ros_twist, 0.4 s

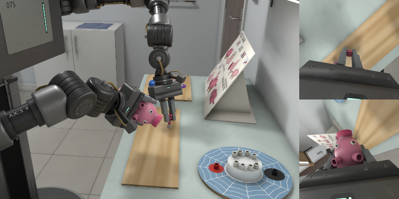R 547 -41 921, 31 81 -50, -41 -35 -84, 65. L 572 129 824, 27 -22 -94, -64 -77 0, 17. Camera 832 -777 1305, -32 86 -40, 94 35 1

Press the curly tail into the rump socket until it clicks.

right_twist: {linear: {x: -0.008, y: 0.019, z: -0.014}, angular: {x: 0.04, y: 1.31, z: -1.16}}
right_gripper: {position: 0.055}
left_twist: {linear: {x: -0.013, y: 0.012, z: 0.140}, angular: {x: -0.11, y: 0.13, z: 0.43}}
left_gripper: {position: 0.000}
